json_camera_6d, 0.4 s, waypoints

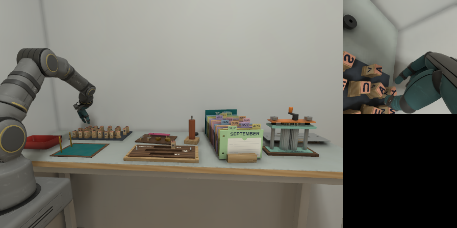R -467 42 1020, 18 90 39, -80 -9 59, 13, tips 13 21 104, 13 58 105, 5 36 62. Base. Camera 292, -2 -98 -18
{"arm": {"position": [-0.467, 0.042, 1.020], "rotation": [-0.567, 0.416, -0.711, -0.805, -0.095, 0.586], "gripper": 0.013, "thumb": [0.013, 0.021, 0.104], "index": [0.013, 0.058, 0.105], "middle": [0.005, 0.036, 0.062]}, "base": [0.000, 0.000, 0.000]}

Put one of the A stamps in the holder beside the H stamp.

{"arm": {"position": [-0.467, 0.076, 1.026], "rotation": [-0.567, 0.417, -0.711, -0.805, -0.094, 0.586], "gripper": 0.014, "thumb": [0.013, 0.021, 0.104], "index": [0.013, 0.057, 0.105], "middle": [0.005, 0.037, 0.062]}, "base": [0.000, 0.000, 0.000]}
